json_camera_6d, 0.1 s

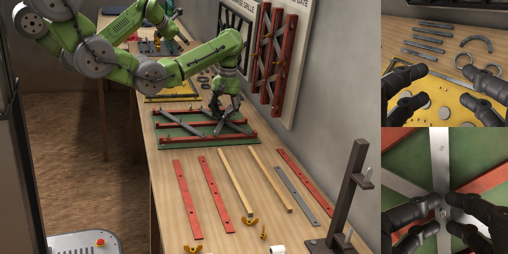R 113 -39 1284, -5 88 47, -95 -19 25, 4, tips 18 -11 144, 18 9 144, -18 9 144, -18 -13 145. L -41 -345 1528, 44 31 84, 54 66 -52, 36, tips 18 26 147, 18 -26 147, -18 -26 147, -18 26 146. Base. Camera 1447, 5 -88 -46
{"right": {"position": [0.113, -0.039, 1.284], "rotation": [-0.311, 0.432, -0.847, -0.949, -0.185, 0.255], "gripper": 0.004, "thumb": [0.018, -0.011, 0.144], "index": [0.018, 0.009, 0.144], "middle": [-0.018, 0.009, 0.144], "ring": [-0.018, -0.013, 0.145]}, "left": {"position": [-0.041, -0.345, 1.528], "rotation": [0.714, -0.690, -0.121, 0.545, 0.656, -0.523], "gripper": 0.036, "thumb": [0.018, 0.026, 0.147], "index": [0.018, -0.026, 0.147], "middle": [-0.018, -0.026, 0.147], "ring": [-0.018, 0.026, 0.146]}, "base": [0.000, 0.000, 0.000]}

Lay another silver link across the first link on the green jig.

{"right": {"position": [0.113, -0.044, 1.281], "rotation": [-0.312, 0.431, -0.846, -0.949, -0.186, 0.255], "gripper": 0.038, "thumb": [0.018, -0.028, 0.146], "index": [0.018, 0.029, 0.146], "middle": [-0.018, 0.029, 0.146], "ring": [-0.018, -0.028, 0.146]}, "left": {"position": [-0.041, -0.345, 1.528], "rotation": [0.714, -0.689, -0.122, 0.544, 0.656, -0.522], "gripper": 0.036, "thumb": [0.018, 0.026, 0.147], "index": [0.018, -0.026, 0.147], "middle": [-0.018, -0.026, 0.147], "ring": [-0.018, 0.026, 0.147]}, "base": [0.000, 0.000, 0.000]}
